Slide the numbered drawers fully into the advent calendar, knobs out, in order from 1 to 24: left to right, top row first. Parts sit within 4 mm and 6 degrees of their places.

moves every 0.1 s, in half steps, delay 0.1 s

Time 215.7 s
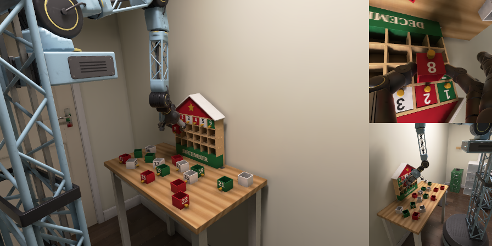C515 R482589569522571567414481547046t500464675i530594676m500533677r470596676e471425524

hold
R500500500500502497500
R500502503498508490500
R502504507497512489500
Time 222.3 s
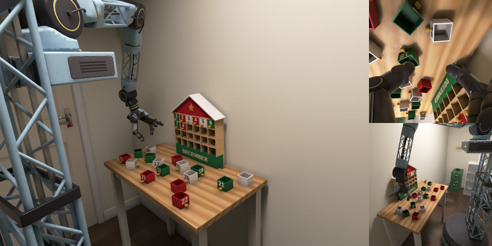C515 R430607592527596498570482569060t500457676i530623658m500540678r470625657e442442540

R440532524518570519500e488528508
R439532522520566516500
R448526518519556512500
R459520511514542508500
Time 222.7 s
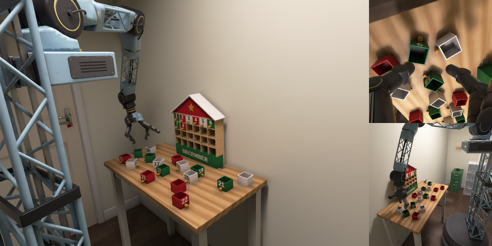C515 R418613596516599500595485527060t500457676i530623658m500540678r470625657e438447542

R480510506509522505500
hold
hold
R500498500500500500500
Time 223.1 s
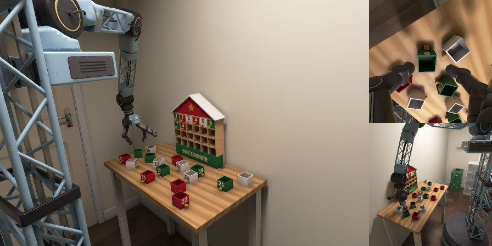C515 R415615597514599503598486517060t500457676i530623658m500540678r470625657e436447543

hold
R500502500
R502516489
R505530477
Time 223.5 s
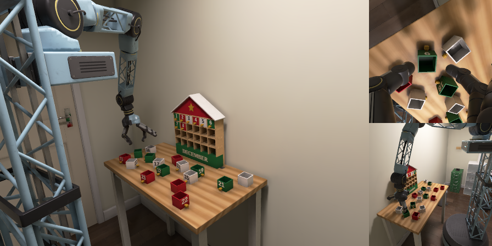C515 R415616597514599502598486517060t500457676i530623658m500540678r470625657e436448543

R503542476
R502544483
R502546489
R501542496e487534505
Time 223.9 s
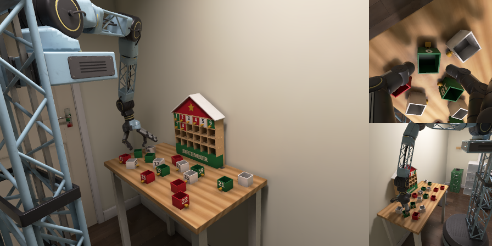C515 R416625593514599502598486517060t500457676i530623658m500540678r470625657e434454544

R500540500
R499536501
R501524499
R501510499
